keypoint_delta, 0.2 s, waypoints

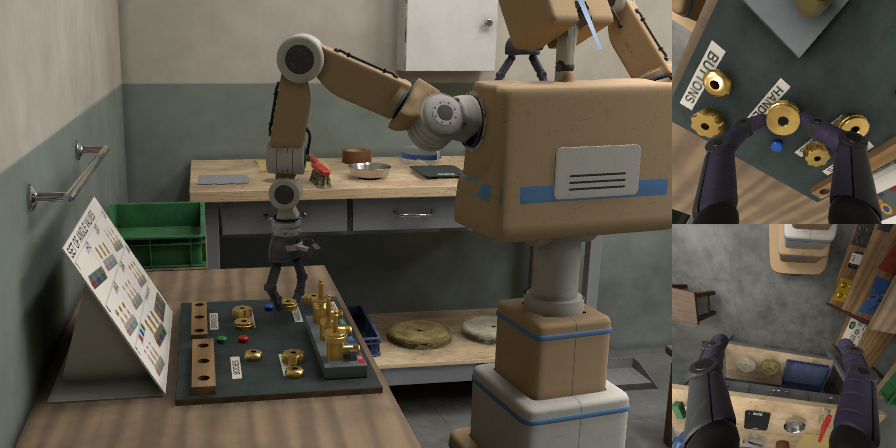R 466 156 2115, 0 100 0, -95 0 -30, 126, tips 0 -74 146, 0 74 147. L -99 560 1664, 0 100 0, -60 0 -80, 34, tips 0 25 145, 0 -26 146. Base. Camera 609, 0 23 97, 100 -1 0

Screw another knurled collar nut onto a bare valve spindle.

R501500500500500501500500501 L504453495524499505475499495t500474489i500539482 B500500500
